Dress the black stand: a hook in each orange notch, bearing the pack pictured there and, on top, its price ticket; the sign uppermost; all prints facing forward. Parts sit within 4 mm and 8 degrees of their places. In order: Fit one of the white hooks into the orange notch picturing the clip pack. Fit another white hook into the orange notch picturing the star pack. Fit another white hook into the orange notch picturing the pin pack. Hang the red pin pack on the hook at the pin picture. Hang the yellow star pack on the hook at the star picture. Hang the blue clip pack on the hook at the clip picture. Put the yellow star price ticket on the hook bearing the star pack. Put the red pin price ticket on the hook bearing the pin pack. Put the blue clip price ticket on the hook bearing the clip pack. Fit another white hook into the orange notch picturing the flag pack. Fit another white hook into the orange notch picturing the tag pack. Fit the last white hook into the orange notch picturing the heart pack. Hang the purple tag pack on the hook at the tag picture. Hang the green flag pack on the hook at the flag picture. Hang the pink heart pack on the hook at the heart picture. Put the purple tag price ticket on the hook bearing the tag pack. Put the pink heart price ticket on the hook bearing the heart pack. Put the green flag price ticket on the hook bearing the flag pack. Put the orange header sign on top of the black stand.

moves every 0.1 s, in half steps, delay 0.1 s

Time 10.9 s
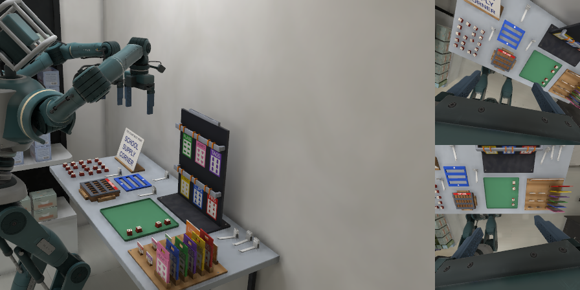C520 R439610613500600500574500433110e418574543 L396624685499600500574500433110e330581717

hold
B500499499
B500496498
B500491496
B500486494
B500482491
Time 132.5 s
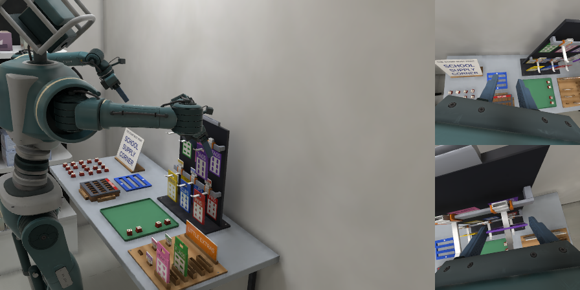C520 R496648620539588529558501419087e486590530 L410624696555582518533498406040e306590690

R457474457
R457486433
R462506413e494498419
R475526401e488506404
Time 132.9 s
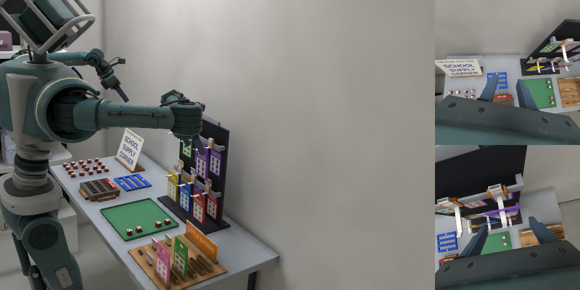C520 R488643611539587529558501419087e486588522 L410624697555582518533498406040e306590690

R488540398
R501550402500502500500
R510554404
R514556406500500500500
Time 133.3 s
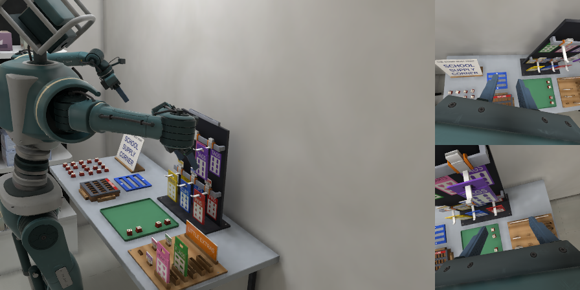C520 R485651590539587529558501418087e481591501 L410624696555582518533498406040e306590690

R514558406
R512558406
R509558406502500499500
R504558406
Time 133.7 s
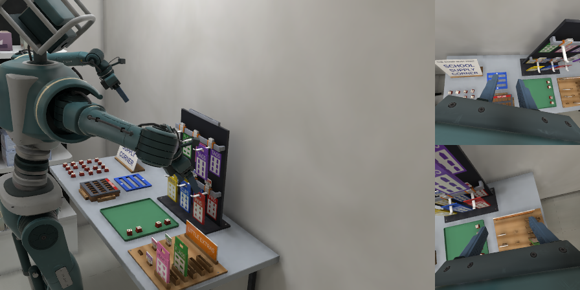C520 R488663570540587529558501418087e470595481 L410624696555582518533498406040e306590690

R500560407
R495566411
R493572418e454496462
R492578433
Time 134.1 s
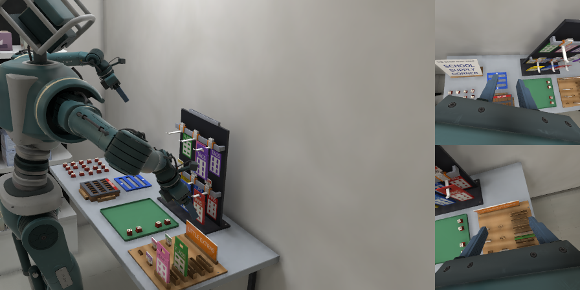C520 R488676551540587530558501419087e457594468 L410624696555582518533498406040e306590690

R494580449
R495576471
R499566488
R500548500
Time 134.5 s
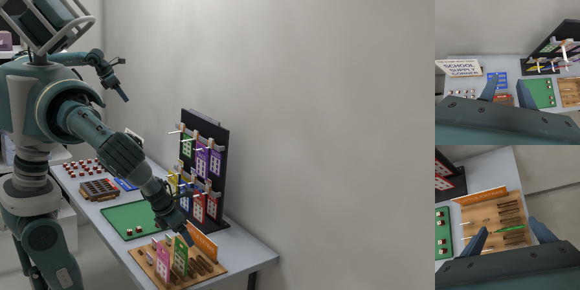C520 R487690540540587530558501419087e456595466 L410623696555582518533499406040e306590690

R501532502
R500516500499500498500
hold
hold
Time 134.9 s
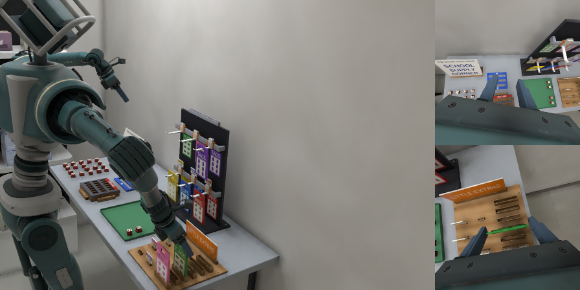C520 R487700540540587530558501419087e460598470 L410624696555582518533499406040e306590690

hold
R500500500500500500483
hold
hold
